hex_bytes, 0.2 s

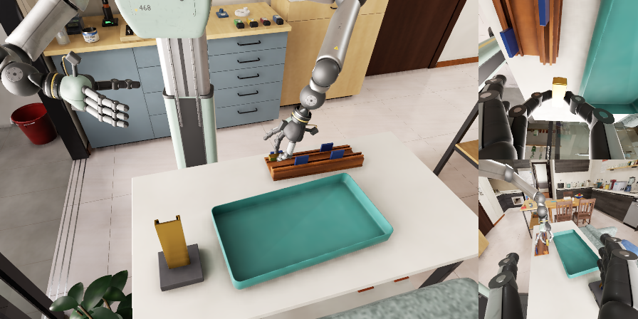R -276 402 643, 96 26 6, 7 -2 -100, 126, tips 0 -75 145, 23 74 147, 0 74 147, -23 74 147. L 136 700 766, -36 93 -8, 22 0 -98, 13, tips 0 16 144, 23 -85 141, 0 -14 146, -23 -86 141. Camera 843, 0 69 73, 100 0 0

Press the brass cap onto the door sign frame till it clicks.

7FD8047FD8008008000008008008008008008008008008008008008005FD9537E68148077F5FFF80080080080083481D80080080080082D819
